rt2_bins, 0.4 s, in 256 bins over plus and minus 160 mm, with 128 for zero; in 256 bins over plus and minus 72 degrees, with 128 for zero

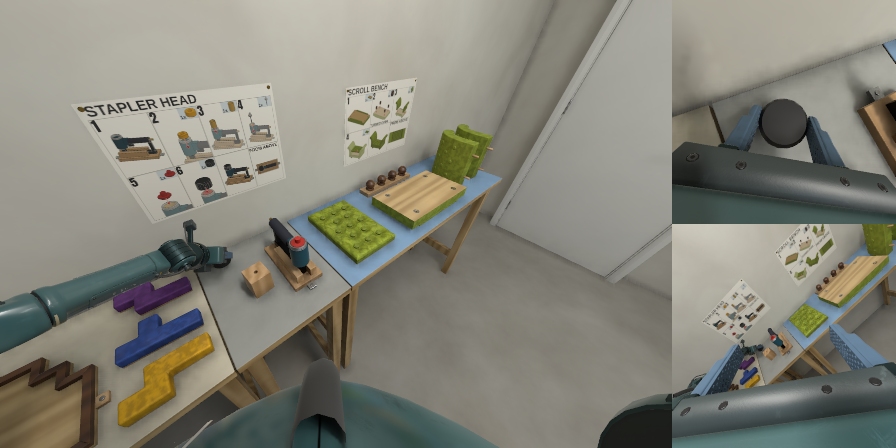R 172 -353 515, 88 37 -30, 23 -88 -41, 110. L 621 347 48, 67 2 -74, 2 -100 -1, 57. Base. Head -3 40. Camera 114 -4 591, 77 -4 -64, -5 -100 0

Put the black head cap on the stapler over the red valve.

0 128 128 128 128 128 128 0 119 76 171 127 129 120 147 128 128 128 128 128
